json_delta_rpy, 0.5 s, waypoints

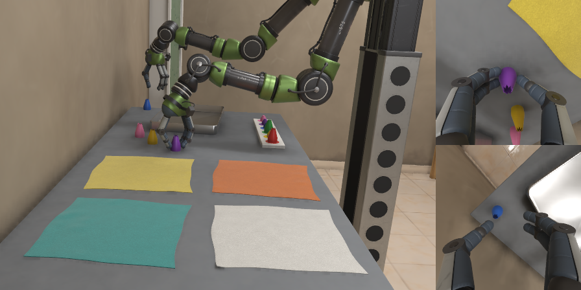R 717 -335 108, 0 1 -100, -82 58 1, 50, tips 0 -34 145, 12 33 146, -12 33 146. L 582 233 24, 0 0 -100, 85 52 0, 25, tips 0 22 145, 12 -20 146, -12 -21 147. Base. Camera 490 1510 397, -3 -96 -28, -100 1 5

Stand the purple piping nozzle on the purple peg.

{"right": {"position": {"x": 0.1, "y": 0.1, "z": -0.1}, "thumb": {"thumb_x": 0.0, "thumb_y": -0.3, "thumb_z": 0.0}, "index": {"index_x": 0.0, "index_y": -0.7, "index_z": 0.3}, "middle": {"middle_x": 0.0, "middle_y": -0.7, "middle_z": 0.3}}, "left": {"position": {"x": -2.0, "y": -1.7, "z": 46.8}, "grip": 0.17, "thumb": {"thumb_x": 0.0, "thumb_y": -2.1, "thumb_z": -0.6}, "index": {"index_x": 0.0, "index_y": 0.7, "index_z": -0.5}, "middle": {"middle_x": 0.0, "middle_y": 2.4, "middle_z": -0.8}}, "base": {"forward": 0.0, "left": -0.1, "turn_left": 0.0}}
